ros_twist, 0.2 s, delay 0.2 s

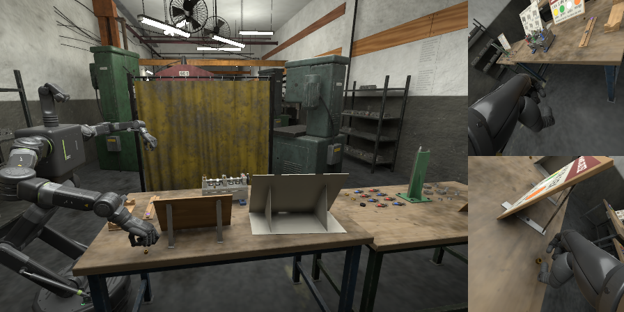R 562 -531 31, 0 0 -100, 100 -1 0, 12, tips 17 28 106, 17 66 108, 6 43 74, -10 40 66, -22 39 60. L 413 360 204, 5 -5 -100, -77 63 -7, 12, tips 17 -28 107, 18 -66 108, 6 -43 74, -10 -40 66, -22 -39 60. Base. Camera 802 -1319 590, 14 96 -26, 99 -14 -1

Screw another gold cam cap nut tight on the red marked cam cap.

right_twist: {linear: {x: 0.004, y: 0.000, z: -0.063}, angular: {x: 0.00, y: 0.01, z: 0.28}}
right_gripper: {position: 0.012}
right_thumb: {thumb_x: 0.000, thumb_y: 0.000, thumb_z: 0.000}
right_index: {index_x: 0.000, index_y: 0.000, index_z: 0.000}
right_middle: {middle_x: 0.000, middle_y: 0.000, middle_z: 0.000}
right_ring: {ring_x: 0.000, ring_y: 0.000, ring_z: 0.000}
right_little: {little_x: 0.000, little_y: 0.000, little_z: 0.000}
left_twist: {linear: {x: 0.000, y: 0.000, z: 0.000}, angular: {x: 0.00, y: 0.00, z: 0.00}}
left_gripper: {position: 0.012}
left_thumb: {thumb_x: 0.000, thumb_y: 0.000, thumb_z: 0.000}
left_index: {index_x: 0.000, index_y: 0.000, index_z: 0.000}
left_middle: {middle_x: 0.000, middle_y: 0.000, middle_z: 0.000}
left_ring: {ring_x: 0.000, ring_y: 0.000, ring_z: 0.000}
left_little: {little_x: 0.000, little_y: 0.000, little_z: 0.000}
cmd_vel: {linear: {x: 0.000, y: 0.000}, angular: {z: 0.00}}
